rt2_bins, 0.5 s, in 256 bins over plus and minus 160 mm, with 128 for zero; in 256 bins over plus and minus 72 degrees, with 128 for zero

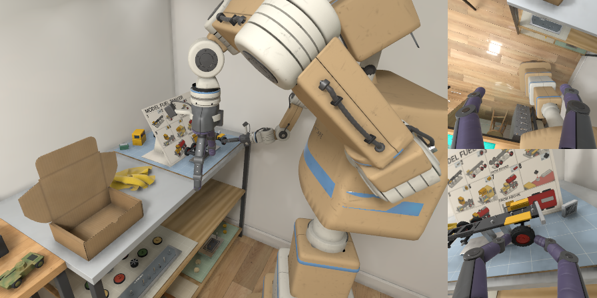R 431 -588 66, 92 -20 -32, -31 -89 -34, 37, tips 0 -26 146, 0 27 146. L 365 187 377, 0 0 -100, 0 -100 0, 126, tips 0 75 146, 0 -74 147. Base. Camera 248 694 690, 13 -88 -46, -99 -17 3

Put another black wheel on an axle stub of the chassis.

0 131 127 128 129 128 129 209 128 128 128 128 128 128 128 128 128 128 128 128 0 128 128 128 128 128 128 128 128 128
